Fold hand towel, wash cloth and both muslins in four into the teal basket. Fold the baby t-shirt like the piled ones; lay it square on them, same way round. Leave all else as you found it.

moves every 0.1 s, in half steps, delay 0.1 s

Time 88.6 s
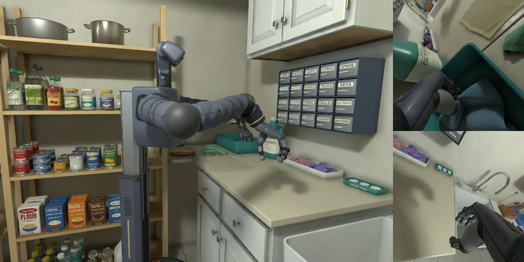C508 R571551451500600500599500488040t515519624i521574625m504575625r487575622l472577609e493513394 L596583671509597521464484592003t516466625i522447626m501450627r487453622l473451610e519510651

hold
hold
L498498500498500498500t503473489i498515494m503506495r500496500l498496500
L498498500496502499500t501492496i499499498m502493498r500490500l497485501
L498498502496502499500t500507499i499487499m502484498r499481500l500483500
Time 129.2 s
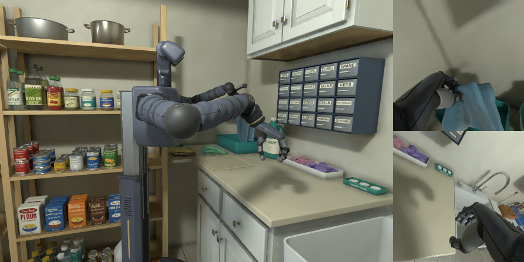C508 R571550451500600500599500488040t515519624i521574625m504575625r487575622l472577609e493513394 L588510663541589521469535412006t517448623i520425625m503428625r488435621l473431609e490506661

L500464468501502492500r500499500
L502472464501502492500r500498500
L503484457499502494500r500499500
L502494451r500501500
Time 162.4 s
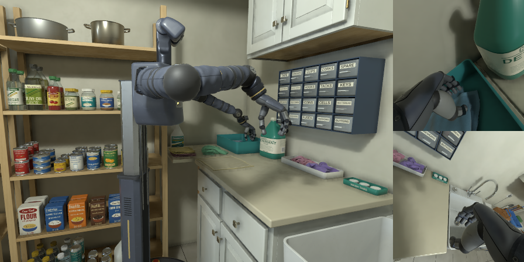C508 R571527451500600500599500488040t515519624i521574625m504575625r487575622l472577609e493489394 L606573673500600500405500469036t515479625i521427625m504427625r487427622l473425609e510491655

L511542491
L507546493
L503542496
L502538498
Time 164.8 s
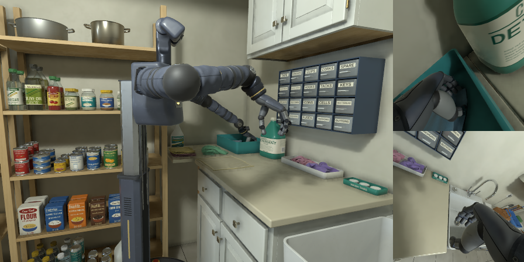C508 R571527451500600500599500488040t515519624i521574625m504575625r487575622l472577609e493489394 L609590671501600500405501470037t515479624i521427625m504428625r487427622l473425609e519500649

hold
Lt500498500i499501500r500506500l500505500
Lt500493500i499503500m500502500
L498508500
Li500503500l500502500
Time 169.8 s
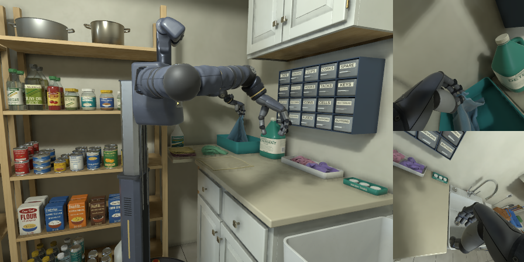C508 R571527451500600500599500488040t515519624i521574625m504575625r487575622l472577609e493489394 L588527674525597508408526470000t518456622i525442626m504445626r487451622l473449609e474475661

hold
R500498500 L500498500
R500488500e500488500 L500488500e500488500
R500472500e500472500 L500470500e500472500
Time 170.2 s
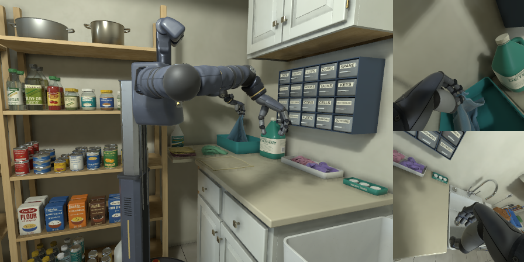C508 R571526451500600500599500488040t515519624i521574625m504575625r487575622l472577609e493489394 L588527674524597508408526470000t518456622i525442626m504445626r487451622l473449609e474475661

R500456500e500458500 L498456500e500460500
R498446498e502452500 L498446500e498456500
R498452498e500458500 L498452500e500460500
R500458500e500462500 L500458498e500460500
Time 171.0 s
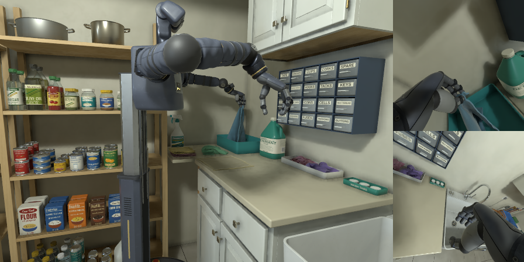C508 R571507451500600500599500488040t515519624i521574625m504575625r487575622l472577609e493472394 L588508674525597508408526470000t518456622i525442626m504445626r487451622l473449609e474459661

R498484500e498476500 L500482500e504472500
L500494500
hold
hold
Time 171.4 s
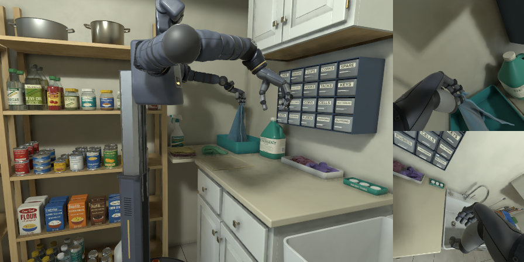C508 R571505451500600500599500488040t515519624i521574625m504575625r487575622l472577609e493467394 L588505674525597508408526470000t518456622i525442626m504445626r487451622l473449609e474453661

R500498498
hold
hold
hold
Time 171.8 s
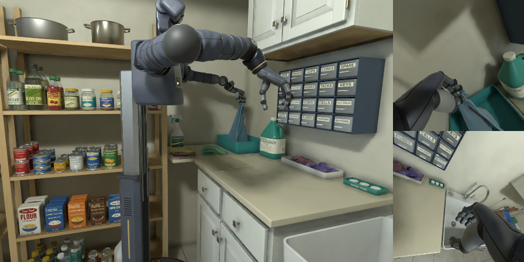C508 R571504451500600500599500488040t515519624i521574625m504575625r487575622l472577609e492467394 L588505674525597508408526470000t518456622i525442626m504445626r487451622l473449609e474453661

hold
hold
hold
hold
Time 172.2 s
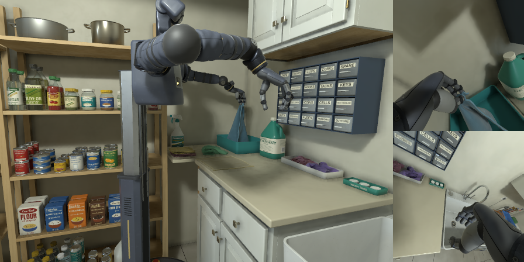C508 R571504451500600500599500488040t515519624i521574625m504575625r487575622l472577609e492467394 L588505674525597508408526470000t518456622i525442626m504445626r487451622l473449609e474453661

hold
hold
hold
hold
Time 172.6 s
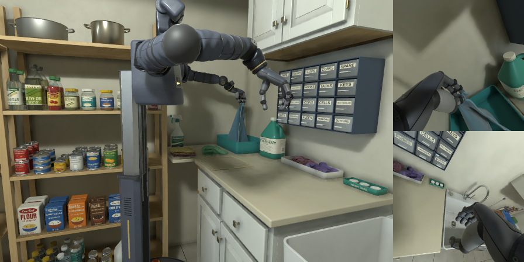C508 R571504451500600500599500488040t515519624i521574625m504575625r487575622l472577609e492467394 L588505674525597508408526470000t518456622i525442626m504445626r487451622l473449609e474453661

hold
hold
hold
hold
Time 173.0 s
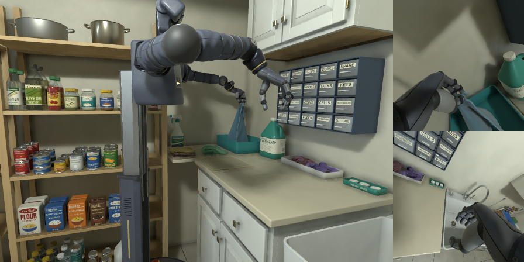C508 R571504451500600500599500488040t515519624i521574625m504575625r487575622l472577609e492467394 L588505674525597508408526470000t518456622i525442626m504445626r487451622l473449609e474453661

hold
hold
hold
hold
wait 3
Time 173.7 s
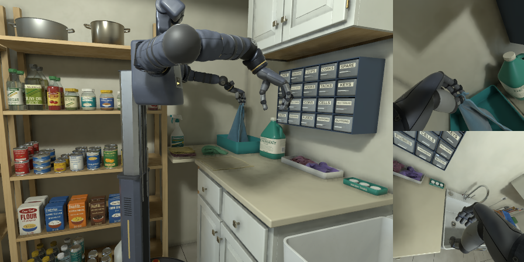C508 R571504451500600500599500488040t515519624i521574625m504575625r487575622l472577609e492467394 L588505674525597508408526470000t518456622i525442626m504445626r487451622l473449609e474453661

L508474501502500498500
L518448502501500496500
L524434501501500494500
L524432499503500494500
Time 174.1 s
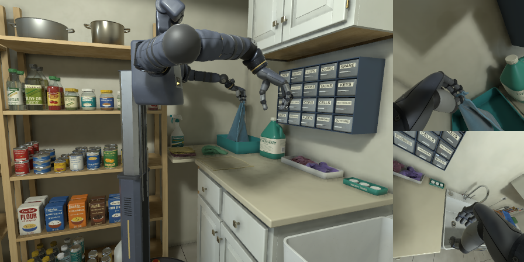C508 R571504451500600500599500488040t515519624i521574625m504575625r487575622l472577609e492467394 L590499674526596508409527470000t518456622i525442626m504445626r487451622l473449609e475453661

L524430497503500492500
L524428495503500492500
L521424491503500492500
L519422488503500492500
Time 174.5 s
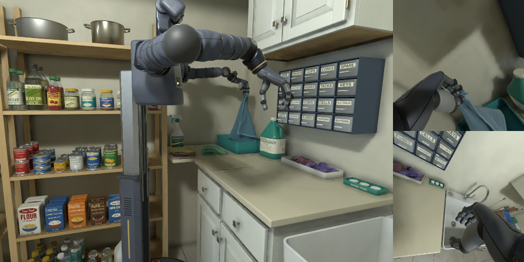C508 R571504451500600500599500488040t515519624i521574625m504575625r487575622l472577609e492467394 L595484674531594510410533471000t518456622i525442626m504444626r487451622l473449609e478454662

L516422484503500492500
L514420480503500492500
L509416477504500487500
L504414471506500485500
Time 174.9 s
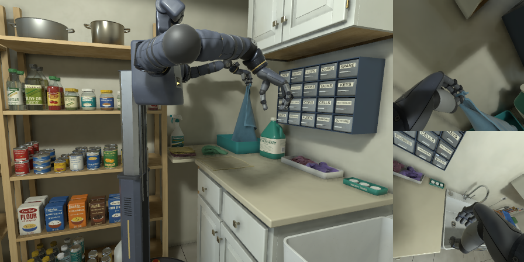C508 R571504451500600500599500488040t515519624i521574625m504575625r487575622l472577609e492467394 L599467671537592512412539471000t518456622i525442626m504444626r487451622l473449609e483455662

L501408462506500483500e520510500
L500402454506502481500e526512499
L498402448505502479500
L499408440505500479500
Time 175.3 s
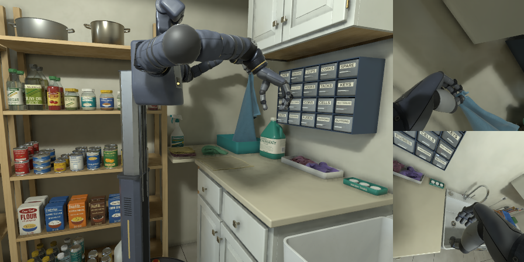C508 R571504451500600500599500488040t515519624i521574625m504575625r487575622l472577609e493467394 L600447663548586516418551474000t518456622i525441626m504444626r487451622l473449609e487457661

R500500500 L498422434507500479500
L498440432507500479500
L499462428506504483500
L503480423502508488500
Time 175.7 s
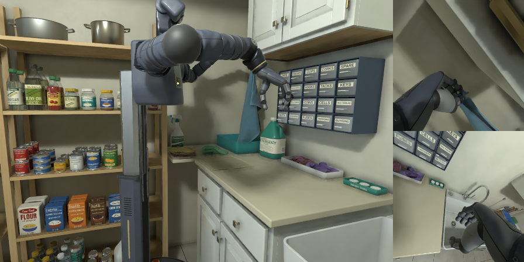C508 R571504451500600500599500488040t515519624i521574625m504575625r487575622l472577609e493467394 L600430650561577520427564477000t518455622i525441627m504444626r487451622l473449609e493457661

L506492417501512490500
L507496408501514490500
L508496400503514490500
L509496392503514492500
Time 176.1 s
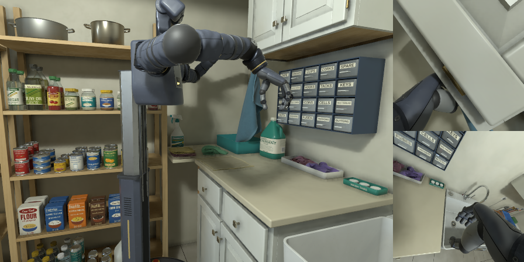C508 R571504451500600500599500488040t515519624i521574625m504575625r487575622l472577609e493467394 L602427632569571516431571483000t518455622i525441627m504444626r487451622l473449609e499458659

L510494354505520491500
R498508464 L510492309509522491500e575502471
R498518434 L513490265513526490500
R496528406508502501500 L514488222517530492500
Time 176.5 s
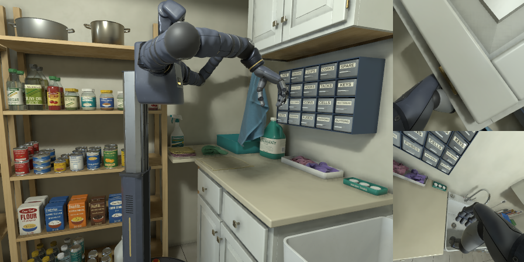C508 R571501463500600496599499489040t515519624i521574625m504575625r487575622l472577609e490467393 L602427631574566511436575481000t517455622i521441626m504445626r487451622l473449609e510458656

R501534391510500501500 L499474381510498501500 B500500500
R505540358 L499476391510488513500
R491532298516514496500 L511498327509486527500
R476506291515522490500 L544538283505498542500
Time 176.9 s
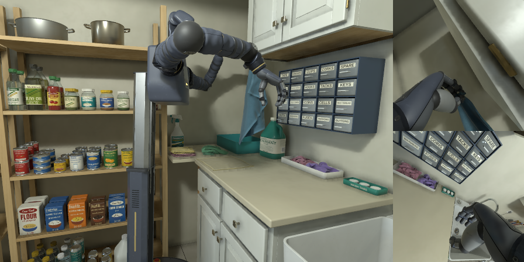C508 R580503481496600493600504500040t515519624i521574625m504575625r487575622l472577609e493468391 L598419646585550512452586481000t519456622i524441627m504445626r487451622l473449609e514456655

R479488333509524489500 L577566339500502546500l500501500
R498462496500498482500 L507536447486506520500i498520491 B501500502
R525472557498486486500 L511524462501504508500 B511500518
R571522519502488500500 L531518486508470513500m501513494
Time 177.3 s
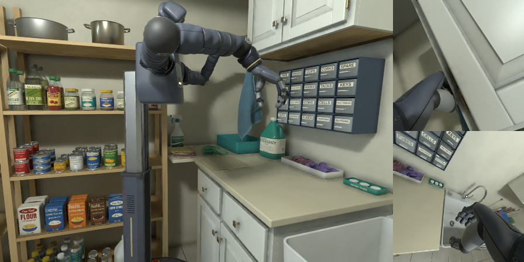C508 R566499458506600497600494493040t515519624i521574625m504575625r487575622l472577609e484466389 L589416626582557506446581475000t517452621i520436628m504442626r487451622l473449609e513457655

R577548458505500509500 L593534452510484519500
R527524454507502505500 L572520418508498515500t499477488r500501500
R480496472
R463478509497500494500 L446486491498498500500 B500500500
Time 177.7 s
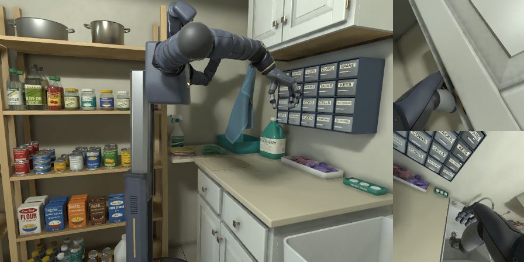C508 R583504460504600498600496499040t515519624i521574625m504575625r487575622l472577609e496467391 L596417629577559523449580467000t518454622i526441627m504447625r487451622l473450609e514456656

R475488491499500494500
hold
R518514484 L527504476i491522491
R525510509
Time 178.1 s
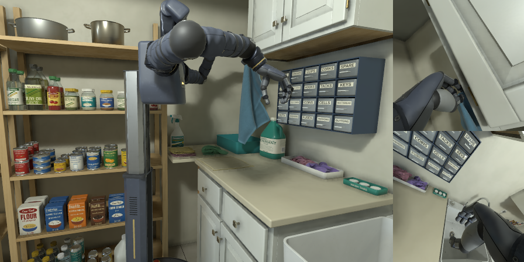C508 R576500460509600497600491499040t515519624i521574625m504575625r487575622l472577609e498467392 L585414626579558522451580466000t519454622i528441627m504446626r487452622l473450609e512456657

hold
R510496531 L524518527t503475487i499524490l500501500
hold
hold
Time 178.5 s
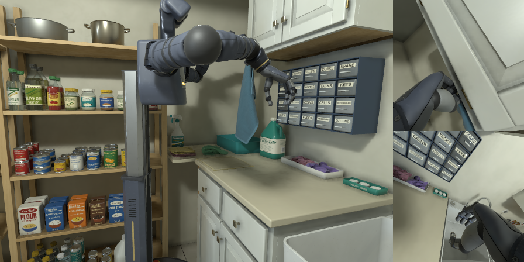C508 R579500462507600497600493499040t515519624i521574625m504575625r487575622l472577609e506467396 L589415628578559522450579466000t516454622i520440627m503447625r487452622l473450609e503457660

R495502489
L489492491
R496500500500498500500
hold
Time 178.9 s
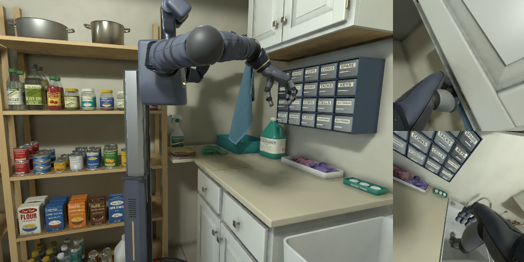C508 R579501461507600498600493499040t515519624i521574625m504575625r487575622l472577609e506467396 L589415627577559523450579466000t516454622i518440627m503447625r487452622l473451609e503457660

R505500505 L505504507
hold
R499500494 L501498492
hold
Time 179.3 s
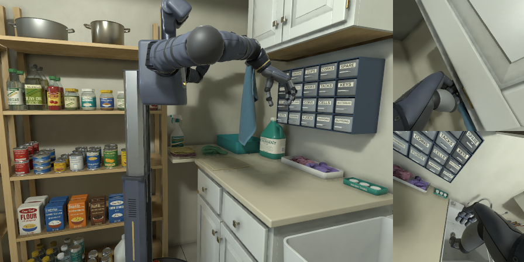C508 R579501462507600497600493500040t515519624i521574625m504575625r487575622l472577609e507467396 L590416629577559523449579466000t516454622i518440627m503447625r487452622l473451609e503457660

hold
R498500500 L498500502
hold
hold
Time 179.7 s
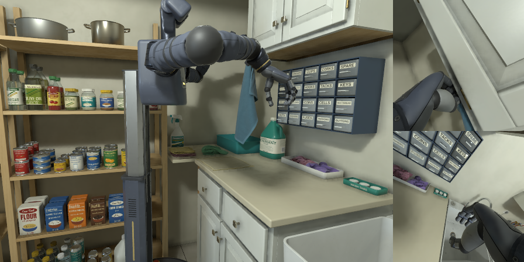C508 R579501461507600498600493500040t515519624i521574625m504575625r487575622l472577609e506467396 L589415628577559523450579466000t516454622i518440627m503447625r487452622l473451609e503457660

hold
hold
hold
hold
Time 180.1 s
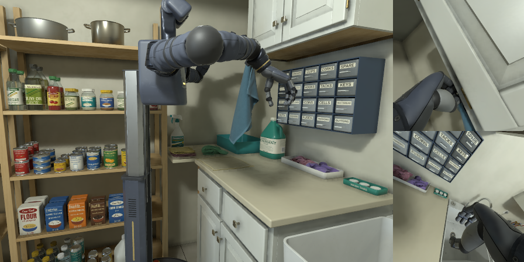C508 R579501462507600497600493500040t515519624i521574625m504575625r487575622l472577609e506467396 L589415628577559523450579466000t516454622i518440627m503447625r487452622l473451609e503457660

hold
hold
hold
hold
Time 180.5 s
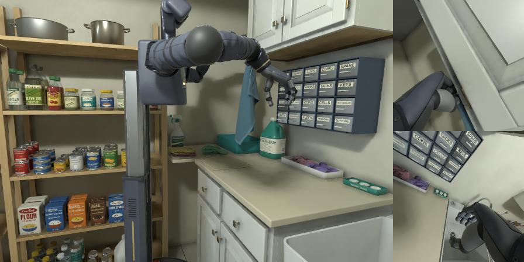C508 R579501462507600497600493500040t515519624i521574625m504575625r487575622l472577609e506467396 L589415628577559523450579466000t516454622i518440627m503447625r487452622l473451609e503457660

hold
hold
hold
hold
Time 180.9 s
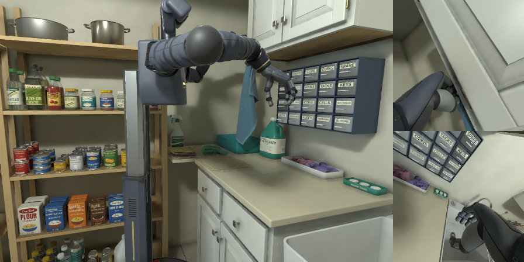C508 R579501461507600497600493500040t515519624i521574625m504575625r487575622l472577609e506467396 L589415628577559523450579466000t516454622i518440627m503447625r487452622l473451609e503457660

hold
hold
hold
hold
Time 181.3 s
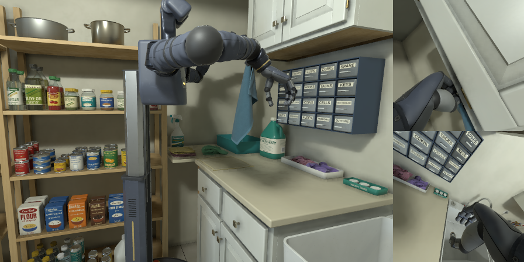C508 R579501462507600497600493500040t515519624i521574625m504575625r487575622l472577609e506467396 L589415628577559523450579466000t516454622i518440627m503447625r487452622l473451609e503457660

hold
hold
hold
hold
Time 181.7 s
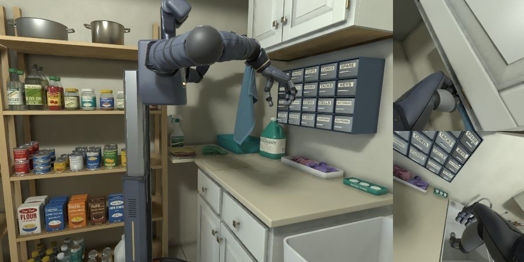C508 R579501462507600497600493500040t515519624i521574625m504575625r487575622l472577609e506467396 L589415628577559523450579466000t516454622i518440627m503447625r487452622l473451609e503457660

hold
hold
hold
hold
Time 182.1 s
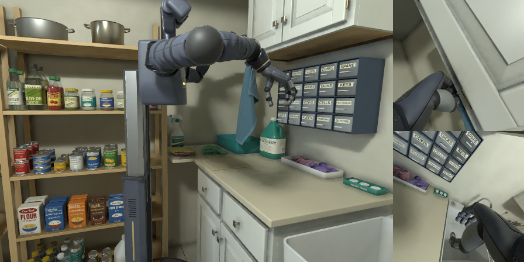C508 R579501462507600497600493500040t515519624i521574625m504575625r487575622l472577609e506467396 L589415628577559523450579466000t516454622i518440627m503447625r487452622l473451609e503457660

hold
hold
hold
hold
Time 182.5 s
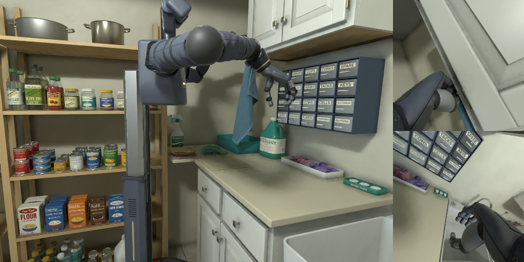C508 R579501462507600497600493500040t515519624i521574625m504575625r487575622l472577609e506467396 L589415628577559523450579466000t516454622i518440627m503447625r487452622l473451609e503457660

hold
hold
hold
hold
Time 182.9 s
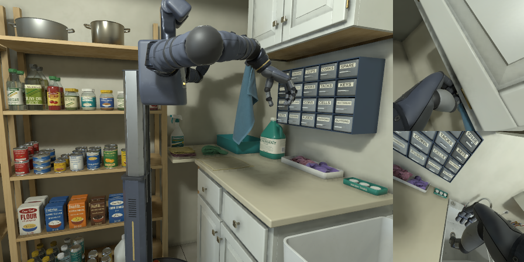C508 R579501462507600497600493500040t515519624i521574625m504575625r487575622l472577609e506467396 L589415628577559523450579466000t516454622i518440627m503447625r487452622l473451609e503457660

hold
hold
hold
hold
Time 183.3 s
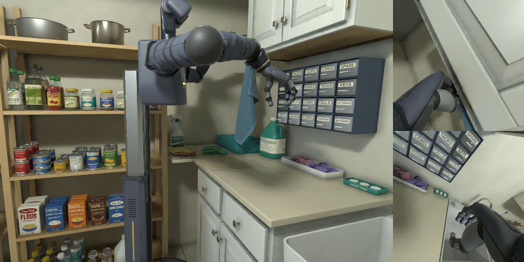C508 R579501462507600497600493500040t515519624i521574625m504575625r487575622l472577609e506467396 L589415628577559523450579466000t516454622i518440627m503447625r487452622l473451609e503457660

hold
hold
hold
hold
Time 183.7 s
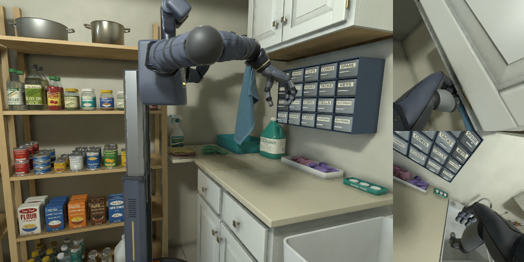C508 R579501462507600497600493500040t515519624i521574625m504575625r487575622l472577609e506467396 L589415628577559523450579466000t516454622i518440627m503447625r487452622l473451609e503457660

hold
hold
hold
hold
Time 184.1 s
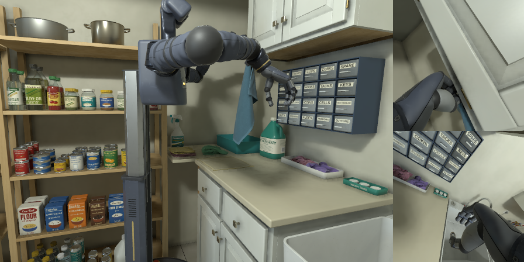C508 R579501462507600497600493500040t515519624i521574625m504575625r487575622l472577609e506467396 L589415628577559523450579466000t516454622i518440627m503447625r487452622l473451609e503457660

hold
hold
hold
hold
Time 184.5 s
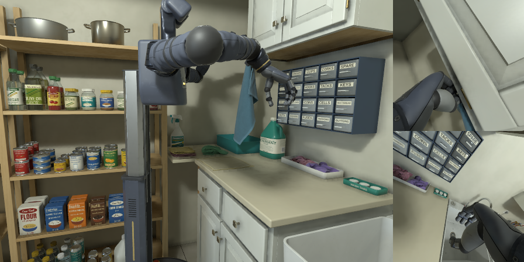C508 R579501462507600497600493500040t515519624i521574625m504575625r487575622l472577609e506467396 L589415628577559523450579466000t516454622i518440627m503447625r487452622l473451609e503457660

hold
hold
hold
hold
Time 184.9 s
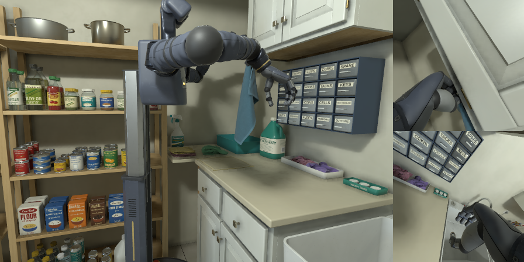C508 R579501462507600497600493500040t515519624i521574625m504575625r487575622l472577609e506467396 L589415628577559523450579466000t516454622i518440627m503447625r487452622l473451609e503457660

hold
hold
hold
hold
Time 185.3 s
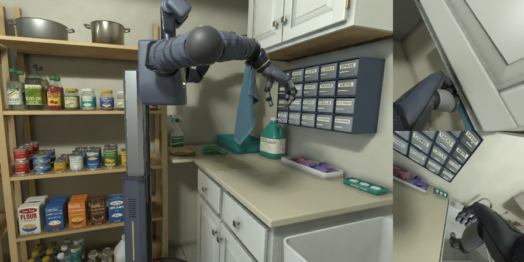C508 R579501462507600497600493500040t515519624i521574625m504575625r487575622l472577609e506467396 L589415628577559523450579466000t516454622i518440627m503447625r487452622l473451609e503457660

hold
hold
hold
hold
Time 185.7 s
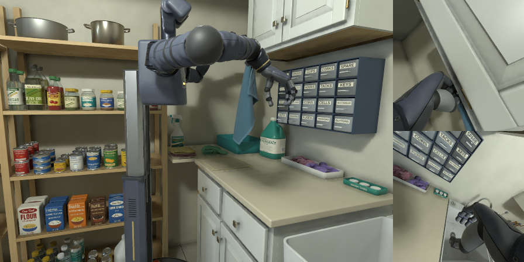C508 R579501462507600497600493500040t515519624i521574625m504575625r487575622l472577609e506467396 L589415628577559523450579466000t516454622i518440627m503447625r487452622l473451609e503457660

hold
hold
hold
hold
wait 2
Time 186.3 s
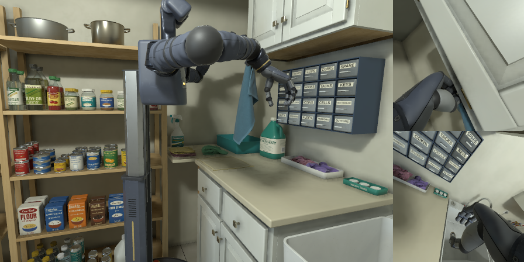C508 R579501462507600497600493500040t515519624i521574625m504575625r487575622l472577609e506467396 L589415628577559523450579466000t516454622i518440627m503447625r487452622l473451609e503457660

hold
hold
hold
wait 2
L495500507
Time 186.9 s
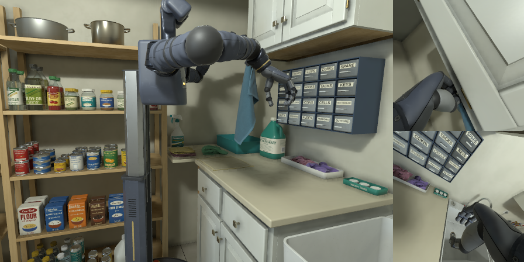C508 R579501462507600497600493500040t515519624i521574625m504575625r487575622l472577609e506467396 L589415628577559523450579466000t516454622i518440627m503447625r487452622l473451609e503457660

L492500515
L490498517
L490498517
hold
